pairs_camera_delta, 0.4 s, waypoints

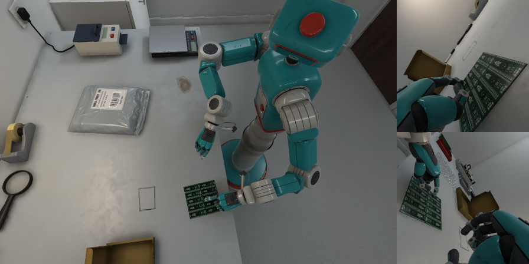R 16 72 644, -25 68 69, -29 63 -72, 12, tips 11 16 72, 11 46 73, 4 29 49, -6 27 44, -14 26 40. L 61 229 648, -37 50 78, 91 2 42, 0, tips 22 -51 62, 19 -72 80, 4 -26 42, -7 -25 39, -15 -25 36. Camera 687, 4 -47 -88

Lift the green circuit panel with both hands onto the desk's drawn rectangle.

R: position x=+0 y=+0 z=+0 grip=-1 thumb thumb_x=+0 thumb_y=+0 thumb_z=+0 index index_x=+0 index_y=+0 index_z=+0 middle middle_x=+1 middle_y=+0 middle_z=+0 ring ring_x=+0 ring_y=+0 ring_z=+0 little little_x=+0 little_y=+0 little_z=+0 | L: position x=-8 y=+3 z=+24 rotation rx=+0.1 ry=+0.0 rz=+0.1 thumb thumb_x=+0 thumb_y=+0 thumb_z=+0 index index_x=+0 index_y=+0 index_z=+0 middle middle_x=+0 middle_y=+0 middle_z=+0 ring ring_x=+0 ring_y=+0 ring_z=+0 little little_x=+0 little_y=+0 little_z=+0
